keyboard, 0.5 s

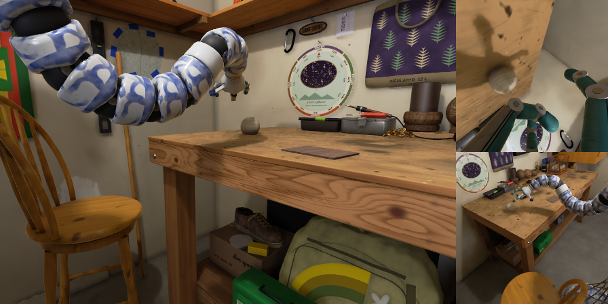R 17 -39 1014, -1 54 84, -12 -84 54, 92, tips 0 28 101, 58 33 147, -58 33 147. Camera 1057, 0 17 99, 100 0 0

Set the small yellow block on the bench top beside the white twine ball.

> a55 f22 s32 i7 e7 l11 x1 thumb 0 -1 -3
